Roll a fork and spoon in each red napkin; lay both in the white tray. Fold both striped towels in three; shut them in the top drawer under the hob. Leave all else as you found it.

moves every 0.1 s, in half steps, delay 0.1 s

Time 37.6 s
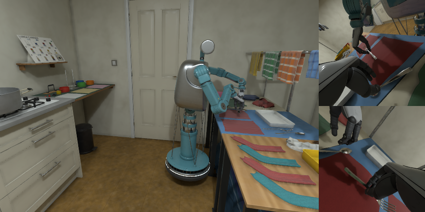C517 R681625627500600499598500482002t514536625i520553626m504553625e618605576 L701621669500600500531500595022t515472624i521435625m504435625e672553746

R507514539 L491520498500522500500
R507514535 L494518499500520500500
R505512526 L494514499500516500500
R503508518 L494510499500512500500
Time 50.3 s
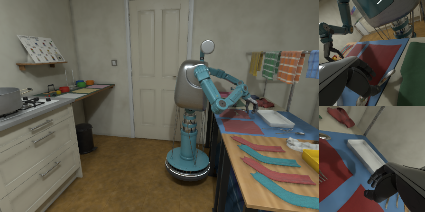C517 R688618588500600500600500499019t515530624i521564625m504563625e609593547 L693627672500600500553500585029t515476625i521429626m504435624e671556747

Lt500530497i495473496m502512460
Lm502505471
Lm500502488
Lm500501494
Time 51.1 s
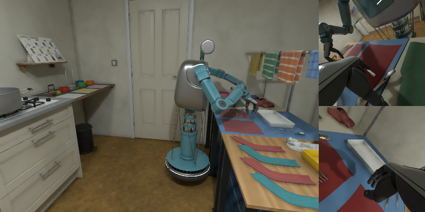C517 R688618588500600500600500499019t515530624i521564625m504563625e609593547 L693627672500600500553500585069t515510624i515396624m506456574e671556747

L487498506t500488500i500512500e498492509
L485498507t500488500i500513500
L485498507t500488500i500513500
L487498508t500487500i500513500
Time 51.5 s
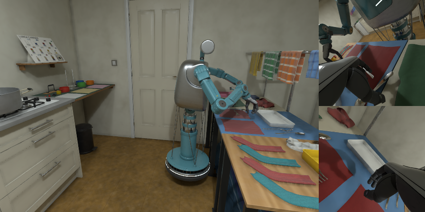C517 R688618588500600500600500499019t515530624i521564625m504563625e609593547 L690627673500600500553500585045t515494624i515412625m506456574e671555749

L485498509t500489500i500512500
L485498509t500491500i500511500
L485498509t500492500i500505500
L487500508t500498500i500504500
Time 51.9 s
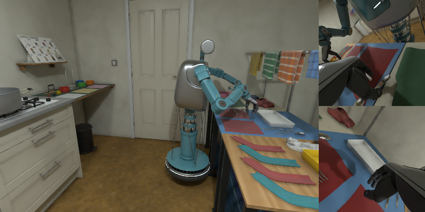C517 R688618588500600500600500499019t515530624i521564625m504563625e609593547 L687626675500600500553500585024t515481625i515427625m506456574e669555751

L489500506t500497500
Lt500497499i500505499
Lt500498500i500501500
L500500500t501495499i501505499m500500499
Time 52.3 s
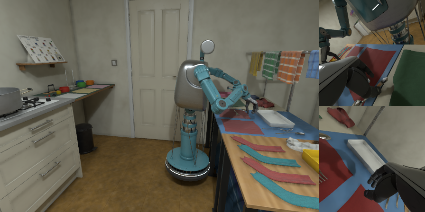C517 R688618588500600500600500499019t515530624i521564625m504563625e609593547 L685626676500600500553500585018t515477624i515430625m506456574e668554753

Lt500501500i500498500m500500501
Lt500501500i500499500m500500501
Lm500500501
L498508500
L496518503
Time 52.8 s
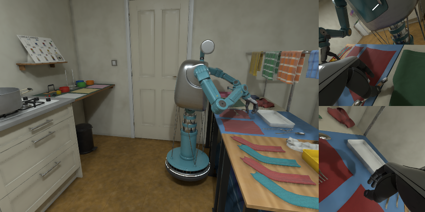C517 R688618588500600500600500499019t515530624i521564625m504563625e609593547 L685626676500600500553500585017t515475624i516431625m506457575e668554753

L496524503
L496524503
L496522503
L496522503
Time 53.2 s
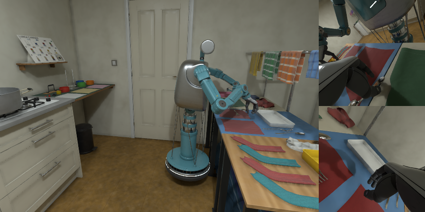C517 R688618588500600500600500499019t515530624i521564625m504563625e609593547 L684630677500600500553500585017t515476624i516431625m506457575e667557753

L498514502
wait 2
Lt500497500i500501500
Lt500495500i500503500
hold
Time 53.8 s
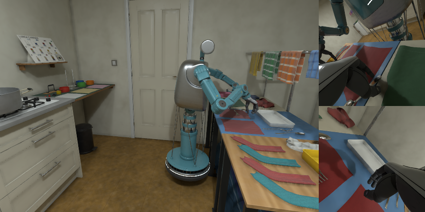C517 R688618588500600500600500499019t515530624i521564625m504563625e609593547 L684633677500600500553500585017t515475624i516431625m506457575e667558753

Lt500496500i500503500
Lt500496500i500503500
Li500503500
Lt500497500i500503500
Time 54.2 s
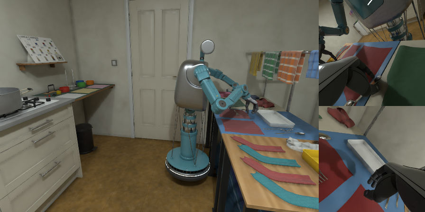C517 R688618588500600500600500499019t515530624i521564625m504563625e609593547 L684633677500600500553500585010t515470624i516434625m506457575e667558753

Lt500497500i500503500
Lt500497500i500503500
Lt500496500i500503500
Li500504500
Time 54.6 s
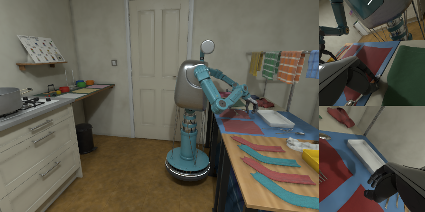C517 R688618588500600500600500499019t515530624i521564625m504563625e609593547 L684633677500600500553500585004t515466624i516437625m506457575e667558753

Lt500496500
Lt500496500i500504500
Li500504500
Lt500498499i500502499
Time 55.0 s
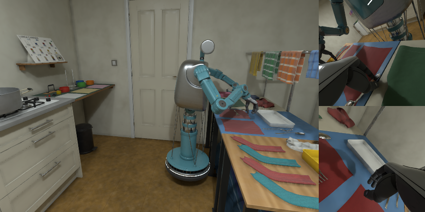C517 R688618588500600500600500499019t515530624i521564625m504563625e609593547 L684633677500600500553500585000t516463624i516441625m506457575e667558753

Lt500492497i501508497m500500497
Lt501485494i502514494
Lt502484494i503515494m500500497
Lm500500497
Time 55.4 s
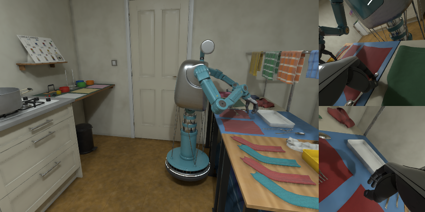C517 R688618588500600500600500499019t515530624i521564625m504563625e609593547 L684633677500600500553500585000t516458623i517446624m506456573e667558753

Lm500500497
Lt501488495m500500497
Lm500500497
Lm500500497
Lm500500497
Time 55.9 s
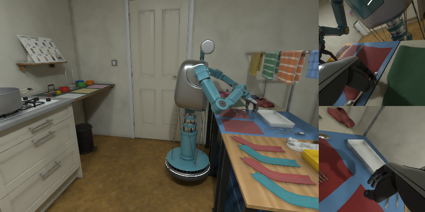C517 R688618588500600500600500499019t515530624i521564625m504563625e609593547 L684633677500600500553500585000t516457622i518447623m506456568e667558753

L500496498m500500497
L500490498m500500497
L502482500
L504476499m500499498e504482501
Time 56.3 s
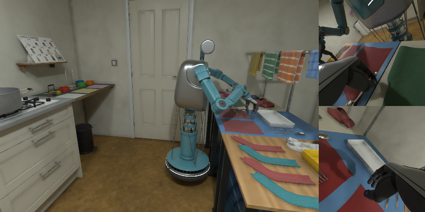C517 R688618588500600500600500499019t515530624i521564625m504563625e609593547 L684632677500600500553500585000t516456622i518447623m506456565e667558753

L506470497
L507470495
L507470495
L509470494t501491497i501509497
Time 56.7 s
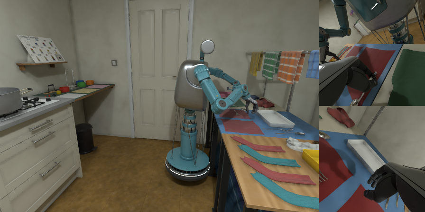C517 R688618588500600500600500499019t515530624i521564625m504563625e609593547 L685627677500600500553500585000t516456622i518447623m506455563e668554753

L509470494t501496499i500504499
L509472494t500498499i499502499
L511472492t500497499i500503499
L513472492
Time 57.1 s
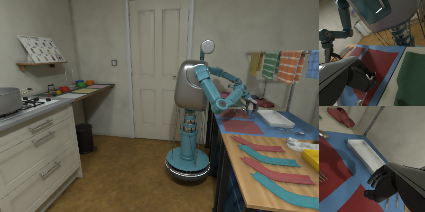C517 R688618588500600500600500499019t515530624i521564625m504563625e609593547 L687620675500600500553500585000t516457623i517446624m506455563e669552753

L513476492
L511482494t500503502i499497502m500501511
L508488497t500500502i500500502
Lt500499501i500502501
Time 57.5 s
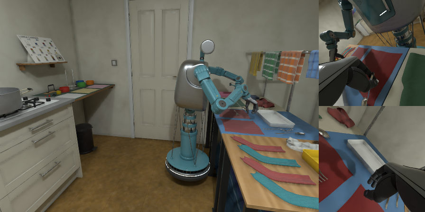C517 R688618588500600500600500499019t515530624i521564625m504563625e609593547 L689615674500600500553500585000t515458623i517445625m506456565e670550751

Li501506500
Lt501494498i501507498
Lt501488495i502512495m500500497
L498502500t502482493i503515493
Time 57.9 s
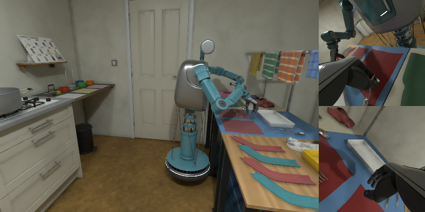C517 R688618588500600500600500499019t515530624i521564625m504563625e609593547 L690615674500600500553500585000t515459625i517446626m506456574e670550751

L494508503m500500497
L491514506i502516493m500500497
L489524508m500500497
L485532509t502485493i499517492m500500497e495508505
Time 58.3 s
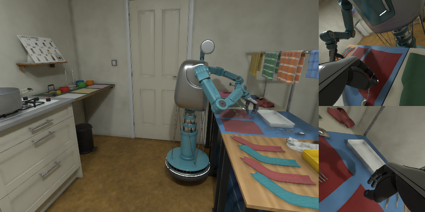C517 R688618588500600500600500499019t515530624i521564625m504563625e609593547 L689616674500600500553500585000t516456624i521447625m506456570e670551752

L483538509m500500497e495508505
L485538509t501487495i497514494m500500497
L489540508t500493498i497508497m500500497
L491540506t501494498i499507497m500500497
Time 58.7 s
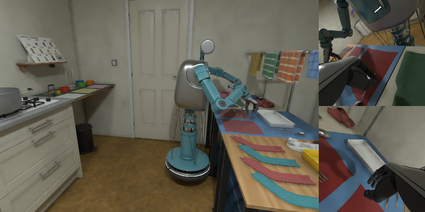C517 R688618588500600500600500499019t515530624i521564625m504563625e609593547 L686624676500600500553500585000t515456623i519447625m506456566e668553753

L492532503m500499498
L494522501m500499498
L498512500
hold
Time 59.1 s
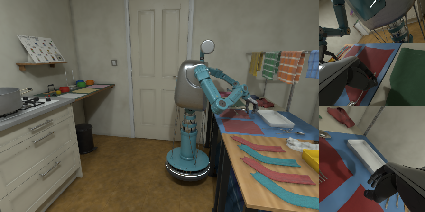C517 R688618588500600500600500499019t515530624i521564625m504563625e609593547 L684631677500600500553500585000t514457624i517447625m506455563e668556753

hold
hold
L496500501
L492500503
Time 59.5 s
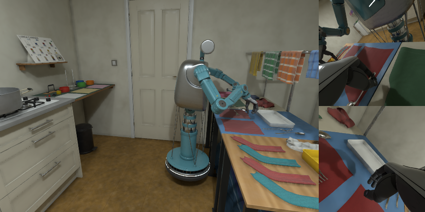C517 R688618588500600500600500499019t515530624i521564625m504563625e609593547 L684631677500600500553500585000t514457624i517447625m506455563e668557753

L487500505500498500500
L483498505500496500500
L479500506500496500500
L477500506500496500500
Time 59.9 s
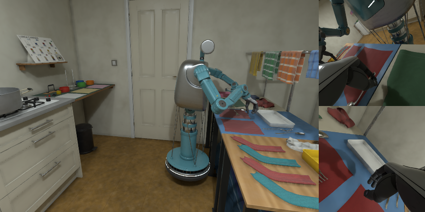C517 R688618588500600500600500499019t515530624i521564625m504563625e609593547 L681631678500600500552500586000t514457624i517447625m506455563e666556755

L474500505500494502500
L476500504500492502500
L478500504500492500500
L480500500500492500500e494492511
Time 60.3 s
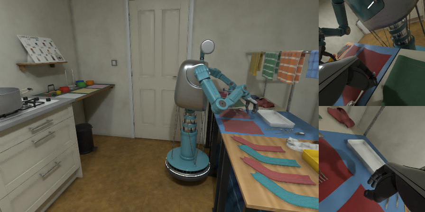C517 R688618588500600500600500499019t515530624i521564625m504563625e609593547 L676631679500600500547500588000t514457624i517447625m506455563e664556758

L481500497500490500500e496492509
L481500497500490500500e494496509
L481500495500492500500e495498507
L480500493500492500500
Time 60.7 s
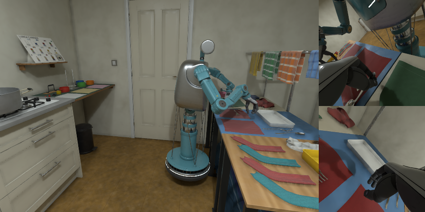C517 R688618588500600500600500499019t515530624i521564625m504563625e609593547 L672631678500600500541500591000t514457624i517447625m506455563e663555760

L484498491500492500500
L486498492498492500500
L489500494498494500500
L493502495500496500500
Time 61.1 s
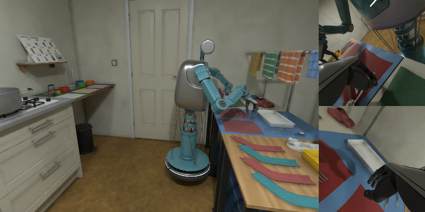C517 R688618588500600500600500499019t515530624i521564625m504563625e609593547 L668631677500600500536500593000t514457624i517447625m506455563e662555761

hold
L500500498
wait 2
R502500510500496500500t500494500i500506500m500506500 L500498500
R504498522500490500500t500489500i500511500m500512500 L500496502498500500500
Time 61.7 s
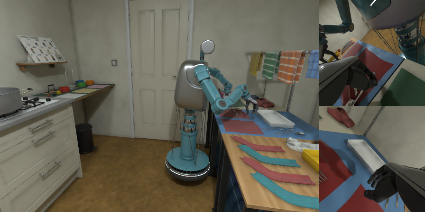C517 R688618588500600500600500499019t515530624i521564625m504563625e609593547 L668631676500600500535500594000t514457624i517447625m506455563e662555761

R505498538500484500500t500484500i500516500m500516500 L503494504496500501500
R507496550500480500500t500487500i500513500m500513500 L503494504494502503500
R509496557500476500500 L503494504494504503500
R507498562500474500500 L505492503492504503500
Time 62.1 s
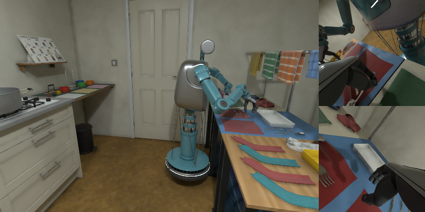C517 R689617595500600500600500510047t515516624i521578625m504578625e612594549 L668630677499600498535503593000t514457624i517447625m506455563e661555762

R508498564500474500500 L503492504492502503500
R508498564500474500500 L503492504492502503500
R508498564500474500500 L505492503494502501500
R508498564500474500500 L505492503494502501500
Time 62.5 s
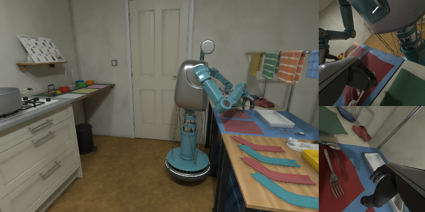C517 R691617609500600499596500528054t515513624i521581625m504581625e619594555 L669628677497600492537508592000t514457624i517447625m506455563e659555763

R506500564500474500500 L503492504492504503500
R508500564500474500500 L503492504492504503500
R507500562502474500500 L505494503494502503500
R505500562502472500500 L504492501494502503500
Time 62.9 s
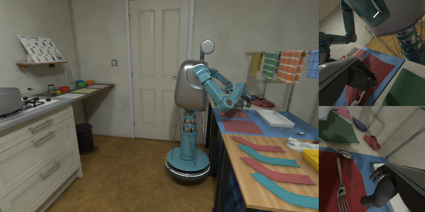C517 R693617622500600499589501546054t515513624i521581625m504581625e626594562 L669627678495599487539514591000t514457624i517447625m506455563e658556765

R505500562500472500500 L504492501492502503500
R505502562500474500500 L505492503492502503500
R505504562500474500500 L505494503492502503500
R505504562500474500500 L505492503492502503500
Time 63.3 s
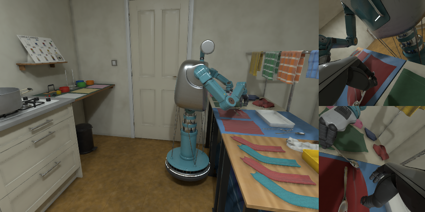C517 R694617636500600499578501563054t515513624i521581625m504581625e632593569 L670625678492598483540519590000t514457624i517447625m506455563e657556765

R505506562500474500500 L503492504494502503500
R505506560502474500500 L505492503494502503500
R503508560502474500500 L504494501492502503500
R503508560500474500500 L504494501492502503500
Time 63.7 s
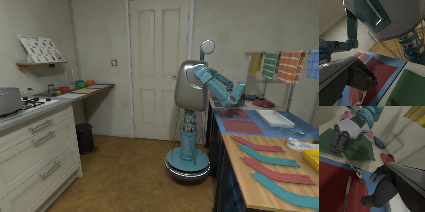C517 R695618649500600499564501577054t515513624i521581625m504581625e637591577 L671623678490597478541524588000t514457624i517447625m506455563e656557766

R502508557500476500500 L505494503494502503500
R503508550500478500500 L505494503494502501500
R503508538502484500500 L502496502496502501500
R501504526502488500500 L500496500496502503500
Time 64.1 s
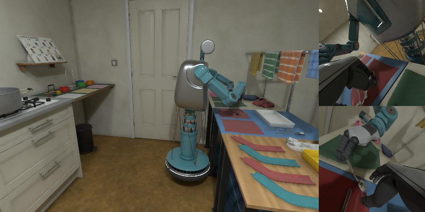C517 R696620661500600499549501587054t515513624i521581625m504581625e641589586 L672622679487596474542529586000t514457624i517447625m506455563e656558766

R501502514
R501500504500498500500 L500500500500500500500
R500500500
hold
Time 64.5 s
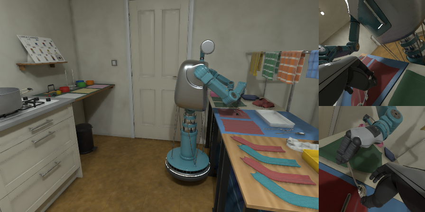C517 R696621664500600500544500590054t515513624i521581625m504581625e643588589 L672622679486595472542531585000t514457624i517447625m506455563e656558766

hold
R498502500500500502500t500503500i500499500m500499500
R498502500501500504500t501507500i500496500m500498500
R496504503503500506500t500502500i500499500m500499500
R497504505505500507500t500499500i500499500m500499500
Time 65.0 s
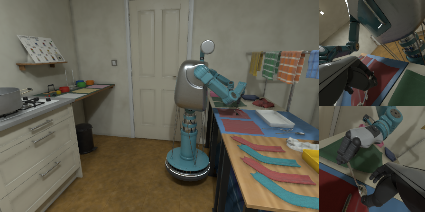C517 R696621665498600500544501590048t515516624i521579625m504580625e643588589 L672622679486595473542531585000t514457624i517447625m506455563e656558766

R497508505506502509500
R496510503504502511500
R498512500504500511500
R500512500506500511500
